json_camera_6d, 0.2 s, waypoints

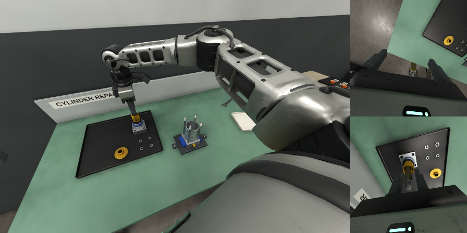R -184 -35 509, 0 71 70, 35 66 -66, 32. L -409 105 213, 0 71 71, 84 -38 39, 110. Base. Head -33 45. Camera 477, 0 -71 -71
{"right": {"position": [-0.184, -0.035, 0.509], "rotation": [0.935, -0.248, 0.251, 0.353, 0.659, -0.664], "gripper": 0.032}, "left": {"position": [-0.409, 0.105, 0.213], "rotation": [-0.545, -0.592, 0.594, 0.839, -0.385, 0.385], "gripper": 0.110}, "base": [0.000, 0.000, 0.000], "head": [-0.575, 0.784]}

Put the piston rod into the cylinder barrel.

{"right": {"position": [-0.184, -0.029, 0.515], "rotation": [0.936, -0.248, 0.252, 0.353, 0.660, -0.663], "gripper": 0.032}, "left": {"position": [-0.409, 0.105, 0.213], "rotation": [-0.545, -0.592, 0.594, 0.839, -0.385, 0.385], "gripper": 0.110}, "base": [0.000, 0.000, 0.000], "head": [-0.573, 0.784]}
